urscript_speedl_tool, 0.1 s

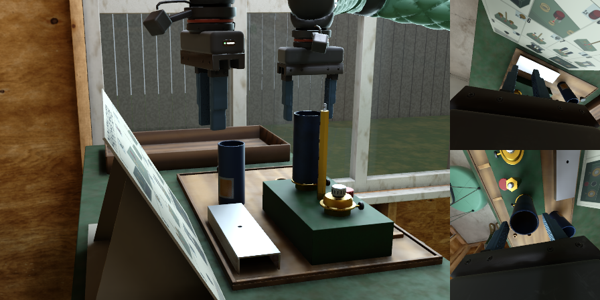R 154 172 962, -1 100 1, -97 0 -24, 70. L -19 137 721, 0 100 0, -44 0 90, 29. Camera 388, 0 24 97, 100 1 0

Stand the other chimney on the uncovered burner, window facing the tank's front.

speedl(in_tool([-0.041, 0.039, -0.124, 0.01, -0.01, 0.40]), a=5) # right
rq_move(93) # right
speedl(in_tool([0.000, 0.000, 0.000, 0.00, 0.00, 0.00]), a=5) # left
rq_move(187) # left
